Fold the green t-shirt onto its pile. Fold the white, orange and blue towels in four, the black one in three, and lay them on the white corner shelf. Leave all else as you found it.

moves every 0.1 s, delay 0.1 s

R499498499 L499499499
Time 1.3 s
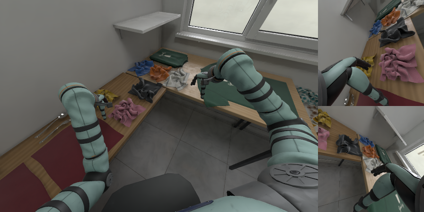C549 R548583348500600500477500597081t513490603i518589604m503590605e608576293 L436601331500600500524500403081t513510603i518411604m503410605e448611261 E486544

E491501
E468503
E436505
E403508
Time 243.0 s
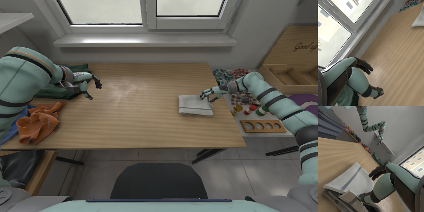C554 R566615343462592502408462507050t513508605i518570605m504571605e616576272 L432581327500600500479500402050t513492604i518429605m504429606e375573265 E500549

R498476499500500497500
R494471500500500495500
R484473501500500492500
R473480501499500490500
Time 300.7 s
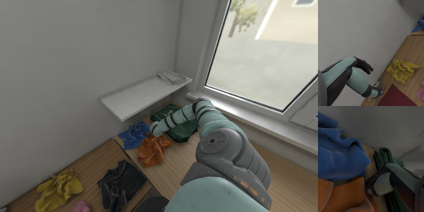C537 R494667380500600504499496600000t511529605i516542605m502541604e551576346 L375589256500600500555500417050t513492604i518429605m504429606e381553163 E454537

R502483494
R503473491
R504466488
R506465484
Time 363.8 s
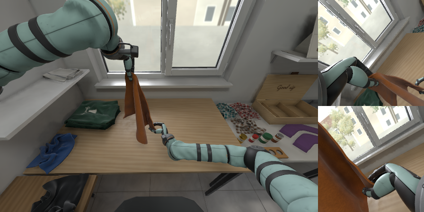C541 R489622346410521537538500593011t513524604i517548605m503548605e587597289 L473544346502600509487509401000t512471606i515460605m506461606e401524297 E500540

Rt500504501i500494500m500495500
Rt500504501i501494499m500495500
Rt500505500i500495498m500494500
Rt500508499
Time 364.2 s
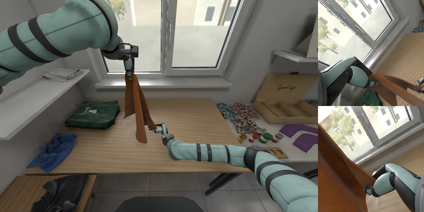C541 R489622346410521537538500593003t513527605i518543606m503543606e587597289 L473544346502600509487509401000t512471606i515460605m506461606e401524297 E500540

Rt500507498m500497498
Rt501515496i499492497m501495497
Rt502522492i498487494m501492495
Rt502524491i498486493
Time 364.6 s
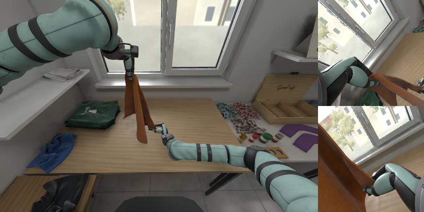C541 R489622346410521537538500593002t513527606i518541605m503542606e587597289 L473544346502600509487509401000t512471606i515460605m506461606e401524297 E500540

hold
hold
Rt501522492
hold
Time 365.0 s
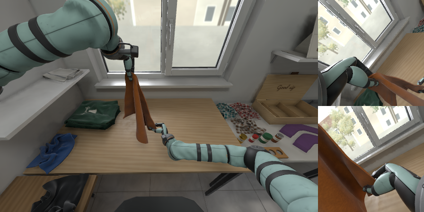C541 R489622346410521537538500593001t514529605i519542605m502541606e587597289 L473544346502600509487509401000t512471606i515460605m506461606e401524297 E500540

hold
hold
hold
hold
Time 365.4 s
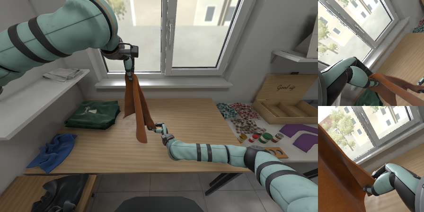C541 R489622346410521537538500593001t514529605i519542605m502541606e587597289 L473544346501600509487509401000t512471606i515460605m506461606e401524297 E500540

hold
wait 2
Re499496503
Re499490509
Re498485512
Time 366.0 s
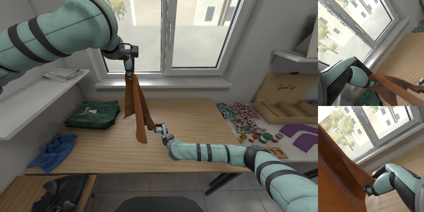C541 R489622346410521537538500593001t514529605i519542605m502541606e587596289 L473544346501600509487509401000t512471606i515460605m506461606e401524298 E500540

R502499499500498500500 L500499498
R505498498500496500500 L498499498
R509498497499493499500 L497501497
R513498497499491499500 L497502495
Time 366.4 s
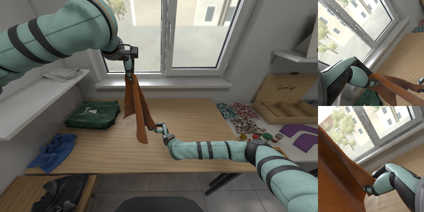C541 R490622346408521534535500594001t514529605i519542605m502541606e588592292 L473545345502600509487509401000t512471606i515460605m506461606e400524297 E500540

R517497498500489499500 L496504495499500501500
R519496497501486499500 L494505495
R520496497500485499500 L493507494499500500500
R521495496500485499500 L494508493
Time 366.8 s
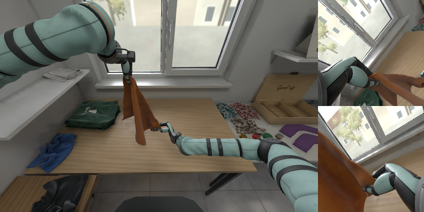C541 R496621344404523518519499598000t514529605i519542605m502541606e597586290 L470547344501600508487508401000t512471606i515460605m506461606e398525296 E500540

R522494495500485498500 L493509493499500500500
R523494495500486496500 L493510493
R524492495500487494500 L493512493
R526491494501487492500e512524468 L493514492499500500500
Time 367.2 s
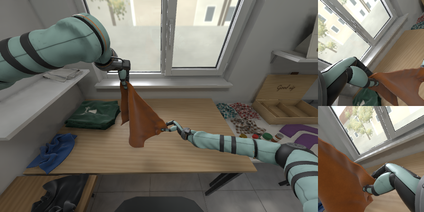C541 R506620342404526497496500600000t514529605i519542605m502541606e607585283 L467552341501600507487507401000t512471606i515460605m506461606e394527294 E500540

R525490493501488492500i497486494 L494514492498500501500
R522489493502490492500 L495514493
R518488494503493490500 L496514494499500500500
R515489494503496487500i497486493m502492496 L496513494
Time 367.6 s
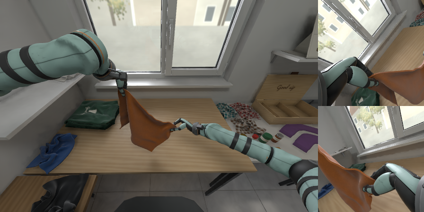C541 R517616339410539481479500598000t514528605i519541605m502541606e612589273 L465559339500600505486505401000t512471606i515460605m506461606e391530292 E500540

R514489494503498486500t501523491 L496513494499500500500
R514489494503499486500 L497513494
R513488494503500486500 L498512494
R512488494504500485500 L499512494499500500500
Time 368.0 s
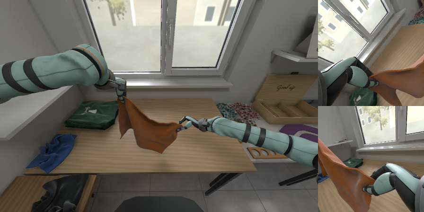C541 R525613337420557480476500597000t514528605i519541605m503541606e619571276 L463565337501600504487504401000t512471606i515460605m506461606e388533291 E500540

R511488494504500485500 L499512495
R510489494503501486500 L500512495
R510489494503501486500 L500512494
R510489494503501486500 L500513494499500500500
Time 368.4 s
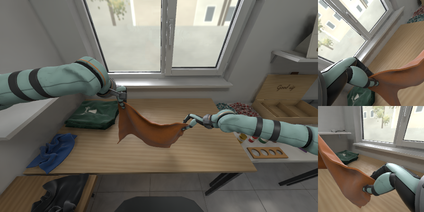C541 R531609335435574485477500597000t514528605i519541605m503541606e622560275 L463571335501600503487504401000t512471606i515460605m506461606e387536291 E500540

R509488494503502486500 L500513495
R508488495503502486500 L501513495
R508489494503501485500 L501513495
R508488494503501485500 L501513495499500500500
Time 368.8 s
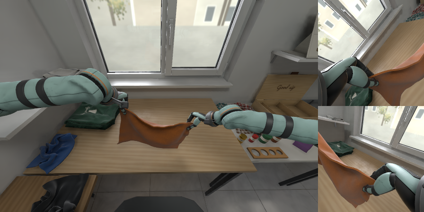C541 R536605333452587490480500598000t514528605i519541605m503541606e623554275 L463578333501600503487503401000t512471606i515460605m506461606e387539291 E500540

R507487495503502486500 L502514494
R507488494502502486500 L503514494
R506488494502502485500 L504514495499501500500
R506488494502502485500 L504515494
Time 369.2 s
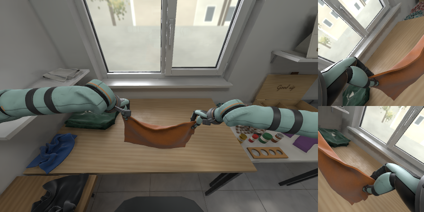C541 R540600331472596495483500599000t514528605i519541605m503541606e622548276 L464585331501600502487502401000t512471606i515460605m506461606e387543292 E500540

R505488494502502487500 L504514494
R504489494502501488500 L504513495
R504491496501501490500 L504510496
R503493497501501492500 L503507497
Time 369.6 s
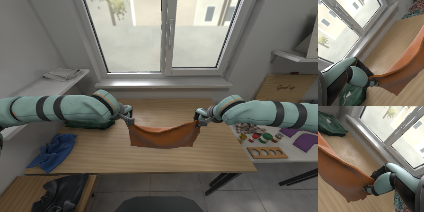C541 R543596329493600499486500599000t513528605i519541605m503541606e619543279 L466592329500600501486501401000t512471606i515460605m506461606e389547294 E500540

R501495497 L502504497499500500500
R500497498500500498500
hold
hold
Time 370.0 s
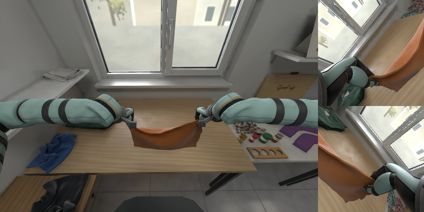C541 R544594329500600500486500599000t513528605i519541605m503541606e618541281 L467594328500600500486500401000t512471606i515460605m506461606e389549294 E500540

hold
hold
R499499498
hold
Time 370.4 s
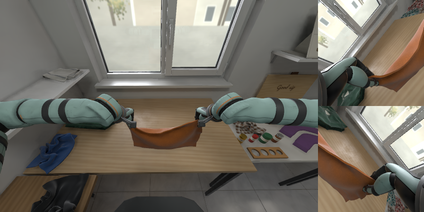C541 R544594329500600500486500599000t513528605i519541605m503541606e618541281 L467594328500600500486500401000t512471606i515460605m506461606e389549294 E500540

hold
R500499499
hold
hold
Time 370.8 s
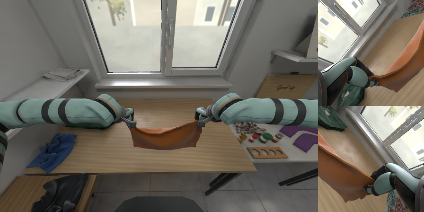C541 R544594329500600500486500599000t513528605i519541605m503541606e618541281 L467594328500600500486500401000t512471606i515460605m506461606e389549294 E500540

hold
hold
hold
R500504496500501500500 L499504496500499501500
R501510492 L498511493500498501500e499511500
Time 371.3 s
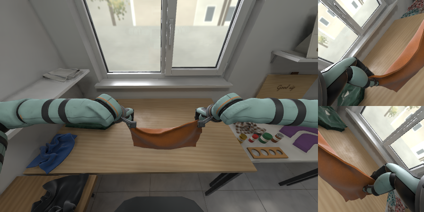C541 R544594329500600500486500599000t513528605i519541605m503541606e618541281 L467594328500600500486500401000t512471606i515460605m506461606e389549294 E500540

R502517491499502500500 L498517491499498500500
R503523492498503500500 L498522491498498500500
R502528497498503500500 L498528497498497500500
R501531504 L498532505
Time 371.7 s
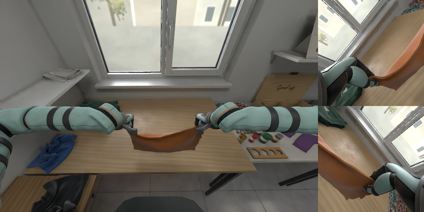C541 R545602326500600498490502599000t513528605i519541605m503541606e618546281 L466602325500600498489498401000t512471606i515460605m506461606e389555294 E500540

R500530514500501500500 L499529515501499500500
R499525523502500500500 L500525523502499500500
R500522527503500500500 L499522527503500500500
R500520528504500500500e491514509 L499520528504500500500
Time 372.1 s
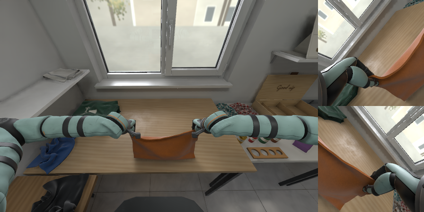C541 R545616332500600498491502600000t513528605i519541605m503541606e616555284 L466616332500600498492498400000t512471606i515460605m506461606e391564294 E500540

R500517529505500500500 L500518529505500499500
R500515531505500500500 L499516531505500499500
R500515531505500501500 L499514531505500499500
R500515531505500501500 L499514531505500499500
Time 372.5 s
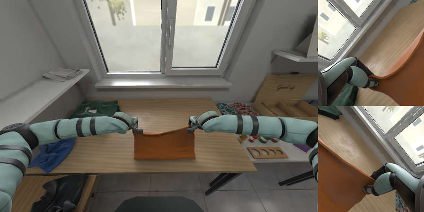C541 R546624346501600503492497600000t513528605i519541605m503541606e612561288 L466625345500600503492503400000t512471606i515460605m506461606e394571295 E500540

R500515531505500500500 L500515532505500500500
R500515531506500500500 L500516531506500500500e514509506
R499515531506500501500 L499516531506500499500
R499515531506500501500 L499515531506500499500
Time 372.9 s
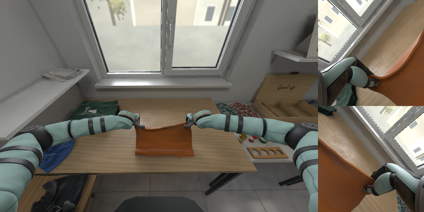C541 R546633360500600510492490599001t513528605i519541605m503541606e606568291 L466633360500600510492510401000t512471606i515460605m506461606e399575297 E500540

R500516531507500501500 L499515531506500499500
R500516530507500501500e480514509 L500516531507500499500
R500516530506500501500 L500517530507500499500
R500516530506500500500 L499517530506500499500
